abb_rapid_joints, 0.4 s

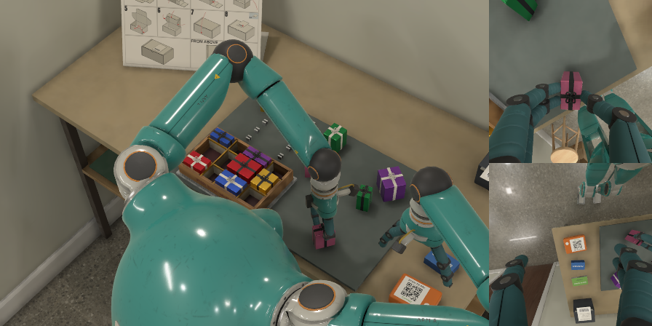R joints 91 88 -60 133 113 -93 -22, 301 -251 279, 0 0 -100, 0 100 0, 126, tips 0 -75 146, 12 74 147, -12 74 147. L joints 105 36 -103 113 -88 60 -27, 342 21 82, 0 -1 -100, -54 -84 0, 26, tips 0 22 145, 12 -21 146, -12 -21 147. Torso joints 487. Base. Camera -485 -653 1620, 42 48 -77, 70 -72 -6
T_ROB_R: MoveAbsJ [90.6,88.3,-60.1,133.3,112.9,-93.0,-22.3], vmax, fine, tool0;
T_ROB_R: g_MoveTo 126.1;
T_ROB_R: Set_thumb [0.0,-74.9,145.6];
T_ROB_R: Set_index [11.5,73.7,146.7];
T_ROB_R: Set_middle [-11.5,73.7,146.7];
T_ROB_L: MoveAbsJ [105.2,35.7,-102.9,113.1,-88.3,60.1,-26.7], vmax, fine, tool0;
T_ROB_L: g_MoveTo 26.0;
T_ROB_L: Set_thumb [0.0,22.3,145.5];
T_ROB_L: Set_index [11.5,-20.9,146.5];
T_ROB_L: Set_middle [-11.5,-20.5,146.8];
Set_torso [487.2];
Set_base [0.0,0.0,0.0];

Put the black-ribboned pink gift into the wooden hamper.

T_ROB_R: MoveAbsJ [90.6,88.2,-60.2,133.2,112.9,-93.0,-22.3], vmax, fine, tool0;
T_ROB_R: Set_index [11.5,73.6,146.8];
T_ROB_R: Set_middle [-11.5,73.6,146.8];
T_ROB_L: MoveAbsJ [108.1,46.8,-99.7,115.2,-79.5,66.0,-48.6], vmax, fine, tool0;
T_ROB_L: g_MoveTo 11.1;
T_ROB_L: Set_thumb [0.0,8.5,140.7];
T_ROB_L: Set_index [11.5,-11.0,143.7];
T_ROB_L: Set_middle [-11.5,-8.6,142.9];
Set_base [-0.1,-0.1,0.0];
